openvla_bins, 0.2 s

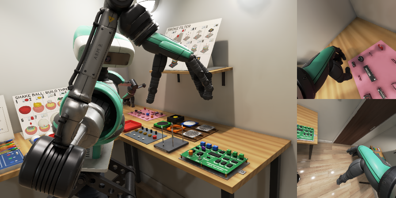R 62 -8 482, 9 97 21, 99 -10 4, 96, tips 15 -12 123, 21 106 124, 4 106 125, -13 107 122, -28 104 102. L -139 66 1757, 8 97 22, 55 14 -82, 15, tips 17 -26 106, 17 -68 107, 6 -44 75, -10 -40 66, -21 -39 60. Base. Camera 486, -9 -97 -21

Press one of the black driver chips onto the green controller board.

128 128 128 128 128 128 255 128 128 128 128 128 128 128 128 128 128 128 128 128 128 128 128 143 136 127 126 129 40 128 128 128 128 128 128 128 128 128 128 128 128 128 128 128 128 128 128
